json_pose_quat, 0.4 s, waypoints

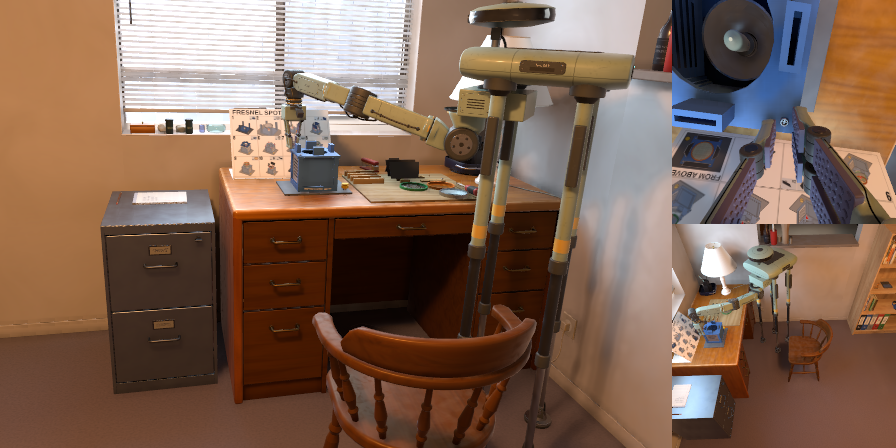R 902 -75 165, -1 0 -100, 65 76 0, 16. Base. Camera -252 1900 576, 41 -86 -31, -89 -45 5
{"arm": {"position": [0.902, -0.075, 0.165], "rotation": [0.002, -0.348, -0.938, 0.002], "gripper": 0.016}, "base": [0.000, 0.000, 0.000]}

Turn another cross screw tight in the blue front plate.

{"arm": {"rotation": [0.002, -0.349, -0.937, 0.002], "gripper": 0.000}}
